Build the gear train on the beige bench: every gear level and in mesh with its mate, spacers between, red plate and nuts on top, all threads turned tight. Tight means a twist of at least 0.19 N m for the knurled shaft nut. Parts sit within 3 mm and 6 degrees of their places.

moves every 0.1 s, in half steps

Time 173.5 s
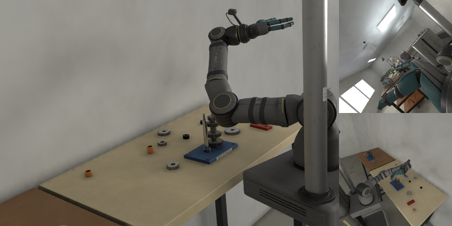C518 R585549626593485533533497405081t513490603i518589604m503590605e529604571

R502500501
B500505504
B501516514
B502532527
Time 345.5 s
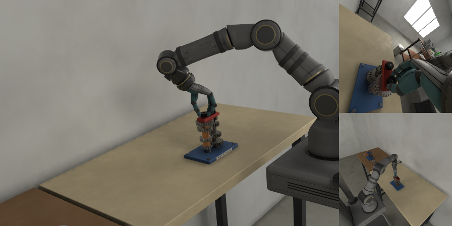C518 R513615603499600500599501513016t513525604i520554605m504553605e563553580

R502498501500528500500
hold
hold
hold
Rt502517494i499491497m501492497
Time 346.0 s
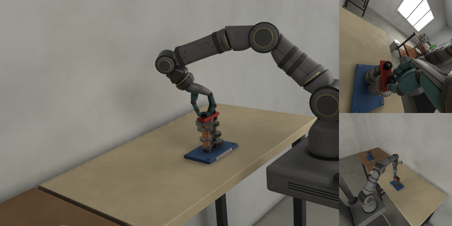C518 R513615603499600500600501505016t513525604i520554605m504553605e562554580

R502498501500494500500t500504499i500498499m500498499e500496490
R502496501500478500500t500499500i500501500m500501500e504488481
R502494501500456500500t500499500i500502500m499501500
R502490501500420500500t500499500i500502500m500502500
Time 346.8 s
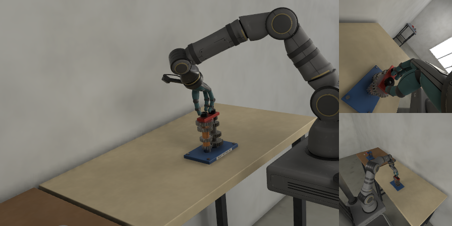C518 R513613603499600499560501580030t513518605i520561605m504560605e572544571

R502492501500352500500
R502496501502352501500m501500500
R500498500502354501500
R500500500500360500500
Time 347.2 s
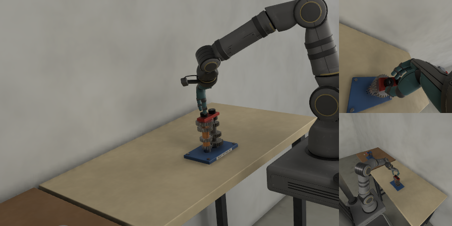C518 R513612603500600499482501598030t513517604i520560605m505561605e590536563

R500500500500366500500
R500500500500378500500
R499498502500392503500
R499496504500402503500
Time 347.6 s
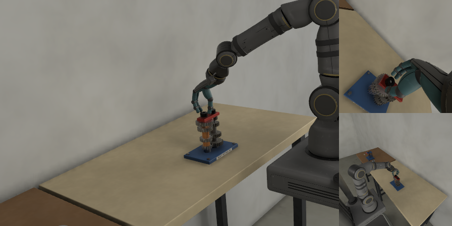C518 R513612602501600498425502566030t513517604i520560605m505561605e600535558

R498496506500408503500
R499498504502406501500
R498498503502406501500
R496498502500398503500
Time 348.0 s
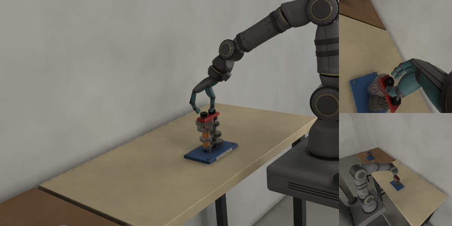C518 R514612603502600500402502520030t513517604i520560605m505561605e600535560

R494498501500382503500
R496498499499366504500
R497498500499356504500
R499498502499352502500
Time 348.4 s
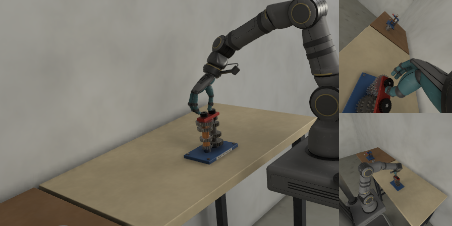C518 R513612603501600501414501450030t513517604i520560605m505561605e590537568

R502498501499352502500
R502502501498352499500
R503506500498352499500
R502510501498352499500
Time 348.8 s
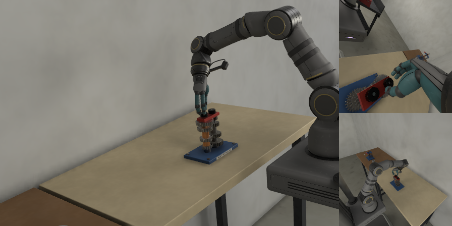C518 R513612603501600501479501402030t513517604i520560605m505561605e575545579

R502512501498354499500
R502512501498362499500
R502510501500382500500
R502508501500410500500
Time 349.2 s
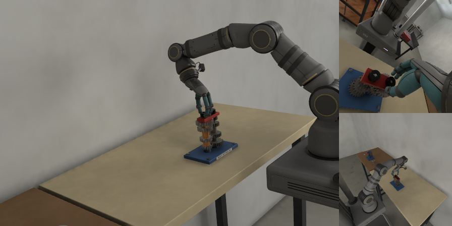C518 R513614603500600501552501414030t513517604i520560605m505561605e564555584

R502504501500446500500
hold
hold
hold
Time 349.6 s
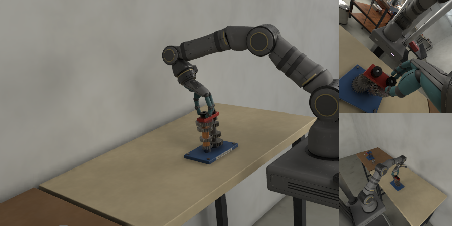C518 R513615603500600501565501424030t513517604i520560605m505561605e562556584

hold
Rt500505500i500497500m500495500
Ri500496500
R499500502499502502500t500505500i500496500m500495500
R499500502497504500500t500502500i500496500m500495500
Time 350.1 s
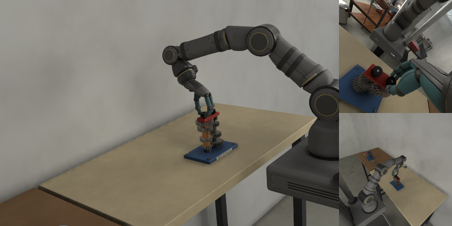C518 R513615603500600501565501424022t513521605i520557605m505556605e562556584

Rt500499500i500496500m500495500
R502498501500506500500i500496501m500499500
R502498501500522500500t500506499i500499500m500497499
R502500501500544500500t501517496i499494498m500493497
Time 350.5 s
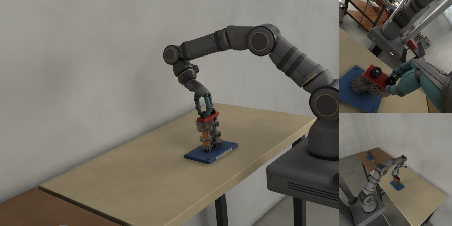C518 R513615603500600500559500420020t513522605i520554606m505554606e562556584

R499500502500582500500t502524492i498490496m500488495
R500500500500614500500t502518494i498492497m500491496
R500498500500638500500t503519494i498491497m499490496
R500498500500648500500
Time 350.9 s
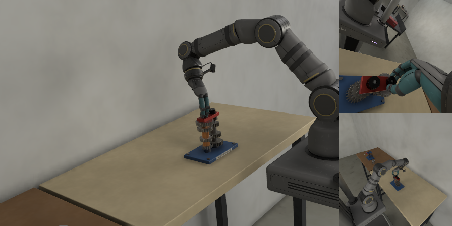C518 R513615603500600501502501400017t512523604i520554605m505553605e569551584

R500498500499652502500t503520493i499491497m499489495
R500498500499652502500t503523492i499490497m500489495
R500498500499652502500t503526490i499489496m500488494
R500498500500650500500t503527489i498489496
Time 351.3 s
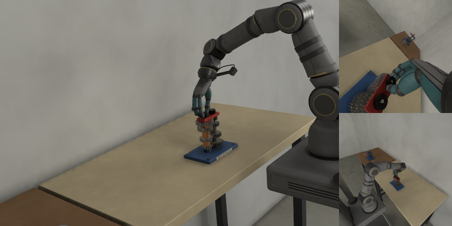C518 R513615603500600501426500433017t512523604i521552605m505552605e582540576

R500500500500650500500
R500500500500648500500t504527489m499487494
R500500500499630502500
R500500500499608502500
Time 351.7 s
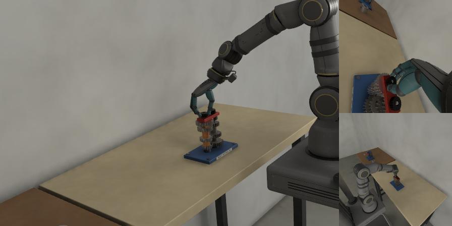C518 R513615603501600500400501507016t511524604i520553605m505553605e596535564

R500500500500590500500
R500500500500582500500
R498500499500578500500t506525490i498488496m499485493
R498500499500578500500
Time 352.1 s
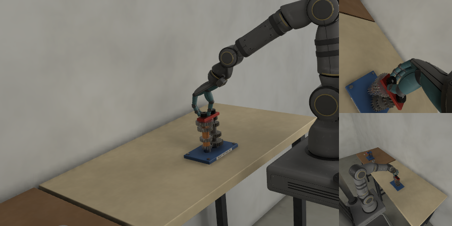C518 R513615603500600499415501552016t512525604i520554605m504553605e600535559

R498500499501578498500
R497500500501590498500
R499500502504606498500
R499498502503626500500
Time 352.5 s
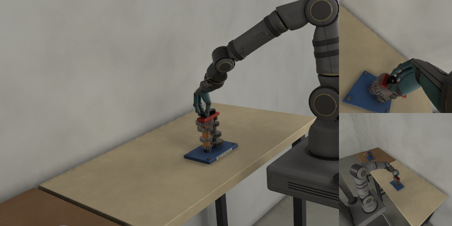C518 R513615603500600498452502587016t513525604i521554605m503553605e597535560

R498498503504638498500
R498498503503648500500
R499498502504650498500
R499498502504652498500
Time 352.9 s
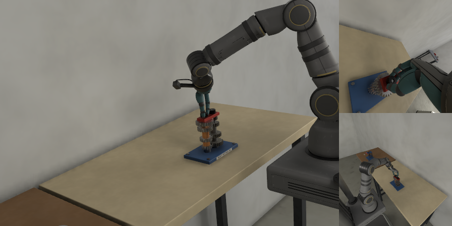C518 R513615603499600499531501595016t513525604i521554605m503552605e583538567

R499498502502652497500
R499498502501652498500
R500500503500652497500
R500500503500644497500t502525490i497487495m501487494
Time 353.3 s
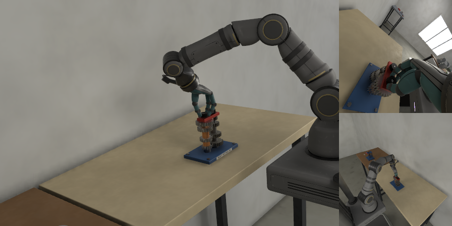C518 R513615603499600500592501540016t514525604i521554605m503552605e567548574

R500500503500622497500e447552526
R500498503500592497500
R502498501500554497500e477520501
R502498501500526500500
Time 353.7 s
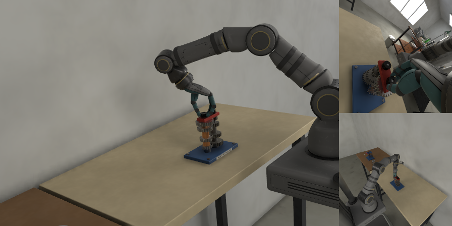C518 R513615603500600500600500491016t513524604i520554605m504552605e560555577

R502498501500508500500t502523491i499488496m501488494
Rt501518494i499491497m501491496
hold
Rt501516495i498492498m500492497
Rt500507498i499497499m500496498
R500498503500498500500t501500500i500501500m499500500
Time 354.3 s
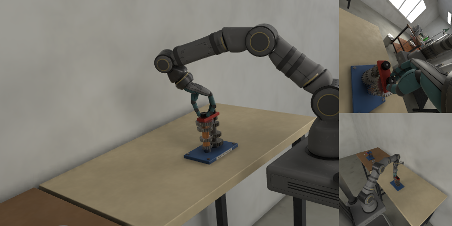C518 R513615603500600500599500489018t512523604i520554605m505553605e559555577

R502498501500482500500t500499500m500501500
R502496501500462500500t500499500i500502500m500502500
R502492501500426500500t500498500i500502500m500502500
R500486503500392500500t500496500i500505500m500505500
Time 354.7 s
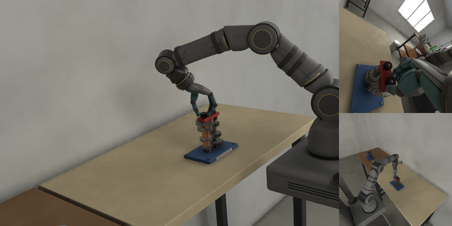C518 R513615603500600500599500514023t513521604i520557605m505556606e560553575

R500484503500366500500t500495500m500507499
R500484500500354500500t500497500m500505500
R502488501500350500500t500499500
R500492500500348500500
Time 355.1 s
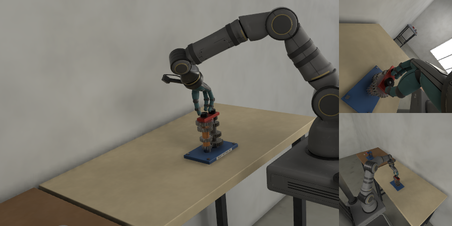C518 R513613603500600499559501581031t513517604i520560605m505561606e572543568

R500496500500348500500
R502498501502348501500
R502498501502350501500
R502500501500350500500
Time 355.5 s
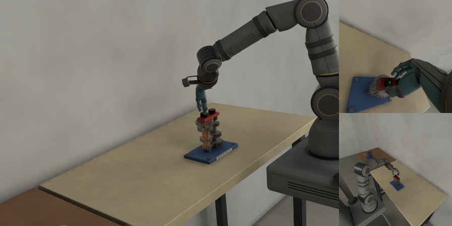C518 R513612603500600499478501597031t513517604i520561605m505561606e590536562

R500500500500366500500
R499498502502384501500
R499498502500400503500
R499498504500408503500
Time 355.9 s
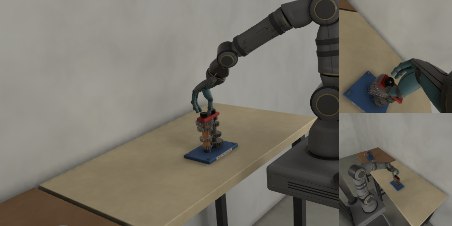C518 R513613602501600499423501563031t513517604i520561605m505561606e600534559

R499498504502412501500
R499498504502412501500
R498498503502410501500
R497498500499396502500
